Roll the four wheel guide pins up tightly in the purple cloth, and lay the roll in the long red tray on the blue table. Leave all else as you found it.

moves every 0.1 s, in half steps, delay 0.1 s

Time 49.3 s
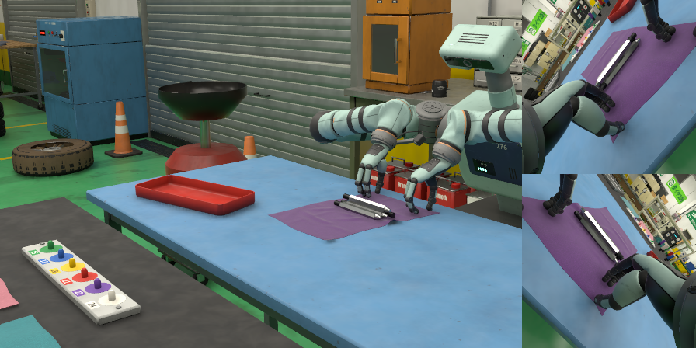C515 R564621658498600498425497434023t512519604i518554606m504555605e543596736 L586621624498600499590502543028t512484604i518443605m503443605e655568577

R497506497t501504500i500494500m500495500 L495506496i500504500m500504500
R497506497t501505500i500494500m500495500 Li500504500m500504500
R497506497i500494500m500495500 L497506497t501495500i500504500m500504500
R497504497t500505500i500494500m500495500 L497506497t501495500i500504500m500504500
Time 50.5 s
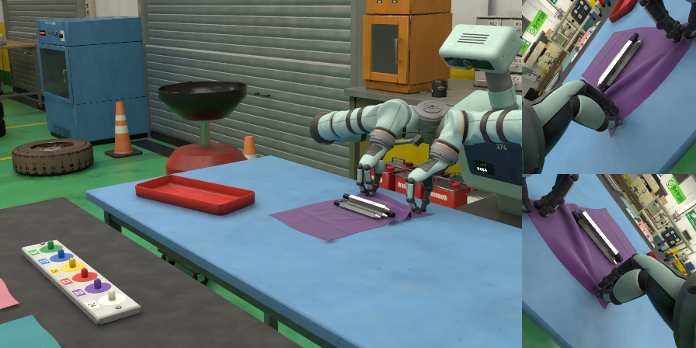C515 R563621657497600498425497434000t512528605i519540605m503540606e543596735 L584621624498600498591503542004t512473605i518457606m503457605e655568577

Rt505534483i496479488m501488493 Lt501493500i500504499m500505500
Rt505536480i496478486m502487492
Rt506537480 Lt500495500
Ri496478486 Lt500492500
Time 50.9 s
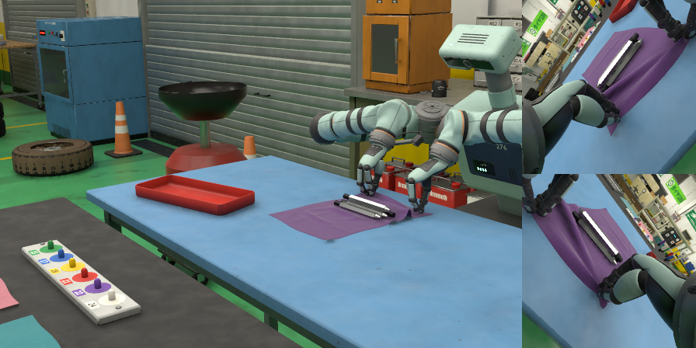C515 R562621657497600498425496434000t512529605i518539604m503539605e543596735 L584621624497600498591503542000t512469605i518460605m503462605e655568577

hold
R497492497 L498496496500500500500t501491498
R493472496503500497500 L494476492501500498500t502480493i498510495m501505497
R490454497503500497500 L491456492503500497500t504469485i496518490m502509494
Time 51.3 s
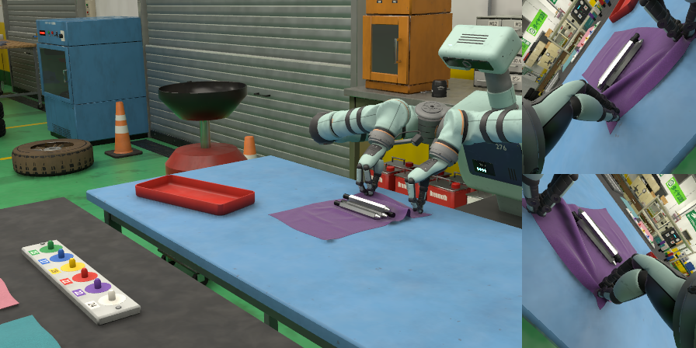C515 R561619656499600499425498434000t512529605i518539604m503539605e543594735 L583620622498600499591502542000t512465606i518460605m503462606e655568577

R494446498503500497500 L494444495503500497500t506461478i495524485m502513492
R496456499e502484491 L497456497t507464479m502512492
L498480499
R500496500 L500496500t501505501i499497501m500496500
